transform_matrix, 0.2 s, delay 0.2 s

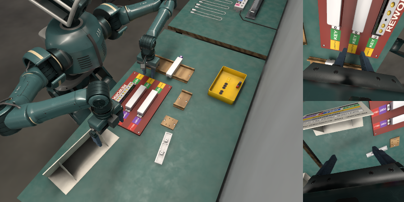R 459 -269 994, 0 0 -100, 0 100 0, 110. L 323 166 839, 0 1 -100, -100 -9 0, 40. Base. Camera 810 -506 1682, -35 50 -79, 83 56 -1
right matrix: -1.000 0.000 0.000 0.459 0.000 1.000 -0.001 -0.269 0.000 -0.001 -1.000 0.994; gripper: 0.110
left matrix: 0.087 -0.996 -0.003 0.323 -0.996 -0.087 0.005 0.166 -0.005 0.003 -1.000 0.839; gripper: 0.040
base: 0.000 0.000 0.000

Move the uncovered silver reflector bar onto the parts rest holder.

right matrix: -1.000 0.000 0.000 0.459 0.000 1.000 0.000 -0.269 0.000 0.000 -1.000 0.994
left matrix: 0.088 -0.996 -0.005 0.285 -0.996 -0.088 -0.002 0.071 0.001 0.005 -1.000 0.837
